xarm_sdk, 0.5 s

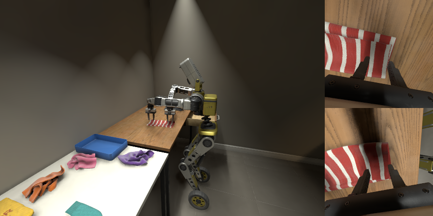R 319 -6 874, -1 0 -100, -100 -5 1, 46. L 537 8 873, 0 0 -100, 100 5 0, 46. Base. Camera -75 1284 1430, 33 -90 -29, -94 -34 -3
right.set_servo_cartesian([319.3, -6.2, 873.6, 179.7, -0.2, -86.9])
right.set_gripper_position(355)
left.set_servo_cartesian([536.6, 8.0, 873.4, 180.0, -0.3, 93.0])
left.set_gripper_position(357)
base.move(0.0, 0.0, 0.0)

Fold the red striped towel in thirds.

right.set_servo_cartesian([322.7, -4.6, 839.8, 180.1, 0.2, -87.0])
left.set_servo_cartesian([532.9, 5.7, 839.4, 179.9, -0.2, 93.0])
base.move(-0.1, 0.0, 0.0)
